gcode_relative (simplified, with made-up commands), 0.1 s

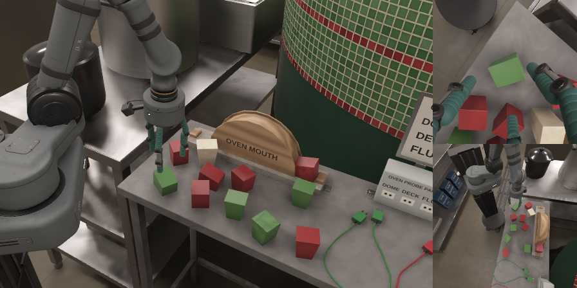R 347 210 129, -4 6 -100, -64 76 7, 82. Base. Camera 319 -624 819, 16 77 -62, 98 -17 3

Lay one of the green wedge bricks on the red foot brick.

G91 G1 X-1.3 Y1.7 Z-4.0 A1.8 B1.4 C-5.0 S82.5
